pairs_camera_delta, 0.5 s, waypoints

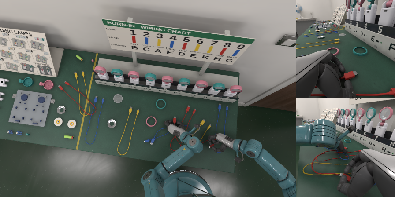R 336 258 1273, -53 50 68, -53 -83 20, 1, tips 18 34 107, 18 57 108, 6 44 68. L 152 133 1369, 8 -38 92, 99 14 -3, 16, tips 17 -25 106, 17 -69 107, 6 -43 74. Base. Camera 1357, 1 -24 -97

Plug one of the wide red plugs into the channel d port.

R: position x=+0 y=-1 z=+1 rotation rx=-0.1 ry=+0.0 rz=+0.0 grip=-1 thumb thumb_x=+0 thumb_y=+4 thumb_z=-1 index index_x=+0 index_y=-3 index_z=-1 middle middle_x=+0 middle_y=+0 middle_z=+0 | L: position x=+0 y=+0 z=+4 rotation rx=-0.2 ry=-0.1 rz=+0.2 grip=-8 thumb thumb_x=+1 thumb_y=-4 thumb_z=+1 index index_x=+1 index_y=+7 index_z=+0 middle middle_x=+0 middle_y=+0 middle_z=+0 | base forward=+0 left=+1 turn_left=+0.0
